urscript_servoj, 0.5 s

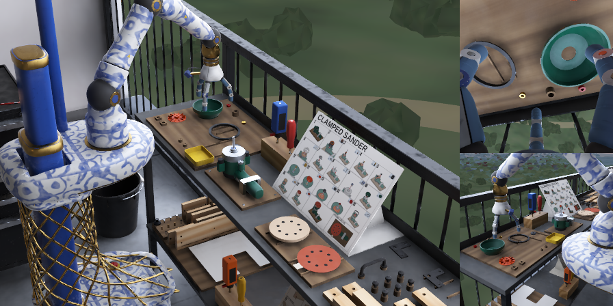R joints -24 36 -10 96 7 49 -32, 529 138 109, -1 -1 -100, 73 68 -1, 135, tips 0 -76 147, 66 38 147, -65 38 147. Torso joints 515. Base. Camera -596 -2048 1298, 42 76 -50, 88 -48 0
servoj([-0.4145, 0.6256, -0.1720, 1.6776, 0.1259, 0.8598, -0.5628])
rq_move(13)
set_thumb([0.000, -0.076, 0.147])
set_index([0.066, 0.038, 0.147])
set_middle([-0.065, 0.038, 0.147])
set_torso([0.515])
set_base([0.000, 0.000, 0.0000])

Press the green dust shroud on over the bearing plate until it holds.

servoj([-0.4975, 0.7484, -0.1497, 1.5005, 0.1284, 0.9057, -0.4477])
rq_move(14)
set_thumb([0.000, -0.075, 0.147])
set_index([0.065, 0.037, 0.147])
set_middle([-0.065, 0.037, 0.147])
set_base([0.000, 0.000, 0.0001])
